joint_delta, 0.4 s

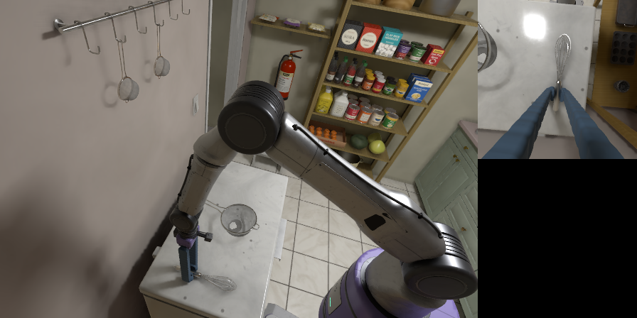R joints -11 58 107 0 16 1, 676 125 26, -1 0 -100, -17 98 0, 19. Torso joints 407. Camera 377 520 1112, 28 -70 -66, -88 -46 12

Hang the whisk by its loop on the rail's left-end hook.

R500468510500521500482
